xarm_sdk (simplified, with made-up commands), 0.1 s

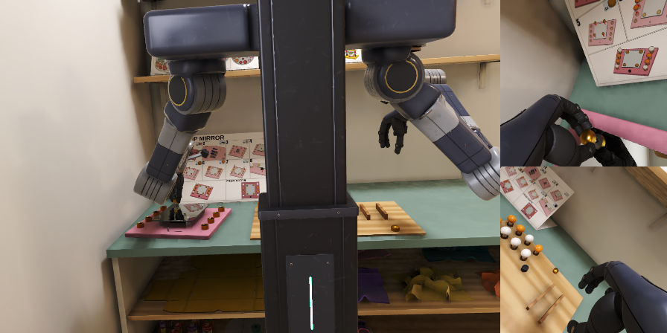R 417 -310 254, 14 4 -99, 96 26 14, 50, tips 15 14 124, 24 79 126, 6 79 125, -10 41 66, -22 39 60. L 591 415 70, 0 2 -100, -79 -62 -1, 16, tips 15 -31 124, 24 -63 125, 6 -61 125, -10 -43 56, -22 -42 51. Base. Camera -778 53 460, 98 6 -20, 5 -100 -6
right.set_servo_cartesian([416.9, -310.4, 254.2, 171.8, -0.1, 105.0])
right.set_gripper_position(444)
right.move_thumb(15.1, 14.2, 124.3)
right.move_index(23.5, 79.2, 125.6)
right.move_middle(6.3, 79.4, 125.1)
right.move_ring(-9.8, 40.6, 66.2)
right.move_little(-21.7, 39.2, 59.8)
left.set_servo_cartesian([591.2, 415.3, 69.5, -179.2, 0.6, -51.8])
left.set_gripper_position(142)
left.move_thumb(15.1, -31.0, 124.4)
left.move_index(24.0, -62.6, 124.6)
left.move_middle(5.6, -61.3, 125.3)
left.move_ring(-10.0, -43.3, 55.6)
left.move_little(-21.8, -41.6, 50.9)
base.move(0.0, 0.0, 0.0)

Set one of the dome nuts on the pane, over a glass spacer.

right.set_servo_cartesian([417.0, -310.4, 254.2, 171.8, -0.1, 105.0])
right.set_gripper_position(442)
right.move_thumb(15.0, 13.8, 124.3)
right.move_index(24.0, 79.6, 125.6)
right.move_ring(-9.9, 40.9, 66.3)
right.move_little(-21.5, 39.3, 59.8)
left.set_servo_cartesian([591.8, 414.8, 61.8, -178.9, 0.9, -51.9])
left.set_gripper_position(9)
left.move_thumb(16.0, -45.7, 120.1)
left.move_index(22.8, -56.7, 123.0)
left.move_middle(5.4, -53.5, 122.2)
left.move_ring(-10.3, -42.7, 55.6)
left.move_little(-21.3, -41.1, 51.8)
base.move(-0.1, 0.0, 0.0)
